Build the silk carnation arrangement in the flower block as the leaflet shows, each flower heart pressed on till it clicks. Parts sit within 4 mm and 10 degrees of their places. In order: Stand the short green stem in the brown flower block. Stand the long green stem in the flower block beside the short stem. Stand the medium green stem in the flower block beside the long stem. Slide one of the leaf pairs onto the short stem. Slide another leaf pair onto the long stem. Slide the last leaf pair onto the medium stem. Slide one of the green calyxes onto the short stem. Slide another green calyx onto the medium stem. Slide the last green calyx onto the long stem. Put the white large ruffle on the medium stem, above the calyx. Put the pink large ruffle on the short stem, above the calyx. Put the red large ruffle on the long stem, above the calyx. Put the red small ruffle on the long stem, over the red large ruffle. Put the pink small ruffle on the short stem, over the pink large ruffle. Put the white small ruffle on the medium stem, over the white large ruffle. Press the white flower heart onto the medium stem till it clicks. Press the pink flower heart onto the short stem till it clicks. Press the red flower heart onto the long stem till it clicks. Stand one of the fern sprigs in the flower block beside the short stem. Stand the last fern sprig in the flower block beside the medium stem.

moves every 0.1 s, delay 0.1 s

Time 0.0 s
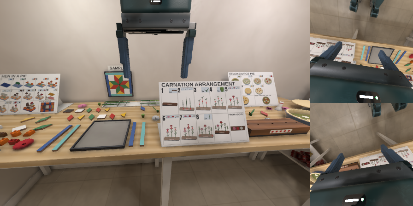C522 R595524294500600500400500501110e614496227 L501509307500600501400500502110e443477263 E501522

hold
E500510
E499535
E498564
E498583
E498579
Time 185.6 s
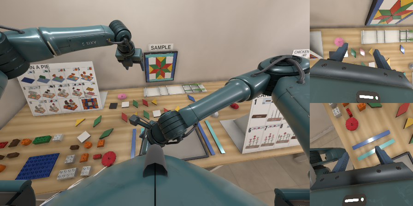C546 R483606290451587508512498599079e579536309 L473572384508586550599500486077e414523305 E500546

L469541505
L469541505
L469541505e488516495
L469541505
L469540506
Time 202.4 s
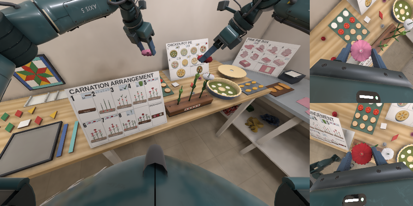C546 R551547362461587530560499580059e613520285 L494547380531586540579500438060e424515306 E500546

B500483496
B499484497
B500486498
B500488498
B500490498
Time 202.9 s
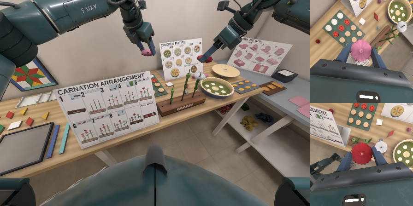C546 R551547362461587530560499580059e613520285 L494547380531586540579500438060e424515306 E500546

B500491498
B500493498
B500496499
hold
hold
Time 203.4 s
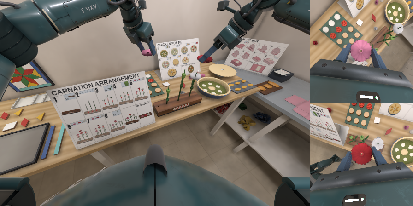C546 R551547362461587530560499580059e613520284 L493547380531586540579500438060e423515306 E500546

hold
hold
hold
L506507493
L514514485
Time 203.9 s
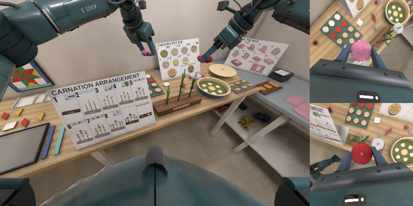C546 R551547362461587530560499580059e613520284 L494547380531586540579500438060e424515306 E500546

L522522476
L527528470
L527533470
L526537472
L523541475
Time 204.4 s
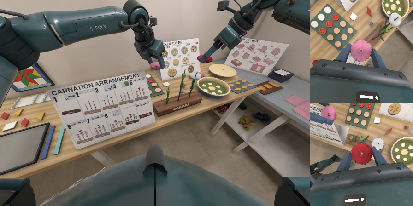C546 R551547362461587530560499580059e613520285 L505560367531586540579501439060e423518307 E500546

L519543479
L513535484
L509525489
L505513495
hold
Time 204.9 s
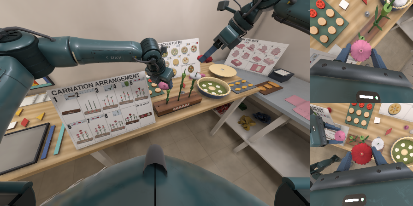C546 R551547362461587530560499580059e613520284 L514579357531586540579500438060e426524309 E500546

hold
hold
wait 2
L499500500
hold
hold
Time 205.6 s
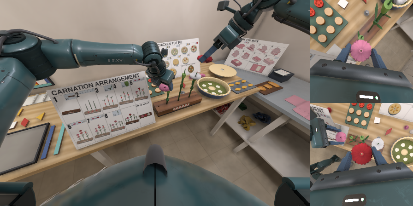C546 R551547362461587530560499580059e613520284 L515580356531586540579500438060e427525309 E500546

hold
L504500507
L509501515
L513502519
L514502520
L510503515
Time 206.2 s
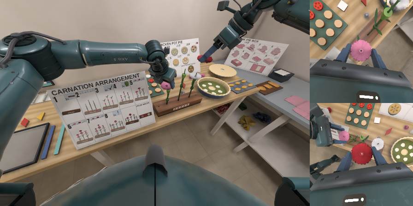C546 R551547362461587530560499580059e613520284 L518581362531586539579500438060e432526310 E500546

L506506509
L503507504
L501507502
L500504500
hold
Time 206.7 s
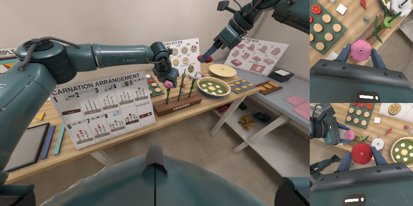C546 R551547362461587530560499580059e613520284 L521583366531586540579500438060e437529311 E500546

hold
hold
L499509500500500500509
L499517500
L500516500
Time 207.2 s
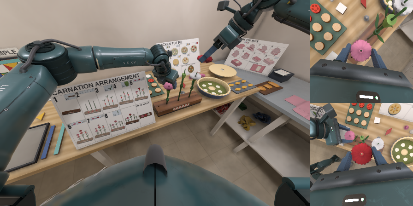C546 R551547362461587530560499580059e613520285 L521587366531586540579500438060e436530311 E500546

L500510500e501500500
L500506500e501499500
hold
hold
hold
L500501500500500500517
